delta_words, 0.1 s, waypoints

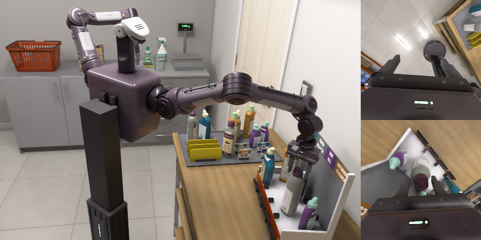R 487 694 938, 0 100 0, -76 0 65, 55. L -278 482 1690, 0 100 0, 80 0 -61, 110. Base. Camera 959, 2 45 89, 100 -3 0

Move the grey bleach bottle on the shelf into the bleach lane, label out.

R up 1 ccw 1 L right 0 tipaway 0 B500500500
